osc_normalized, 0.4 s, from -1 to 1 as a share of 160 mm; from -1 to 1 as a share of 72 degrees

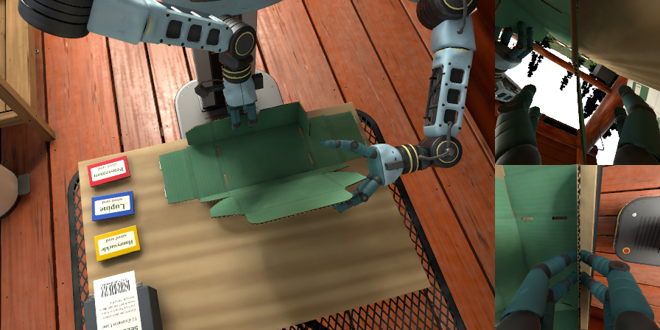R 341 -37 789, 30 0 -95, -95 -1 -30, 0, tips 19 -5 131, 19 8 130, -19 8 130, -19 -4 130. L 534 112 842, -3 -100 -6, 88 0 -47, 112, tips 18 66 131, 19 -66 131, -19 -66 131, -19 66 131. Base. Camera 773 -133 1560, -39 10 -92, 24 97 0

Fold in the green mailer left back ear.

[0.000, 0.000, 0.000, 0.000, 0.000, 0.000, 1.00, 0.000, 0.000, 0.000, 0.000, 0.000, 0.000, 0.000, 0.000, 0.000, 0.000, 0.000, 0.000, 0.002, 0.024, -0.003, -0.001, 0.006, 0.002, -1.00, 0.000, 0.000, 0.000, 0.000, 0.000, 0.000, 0.000, 0.000, 0.000, 0.000, 0.000, 0.000, 0.000, 0.000, 0.000]
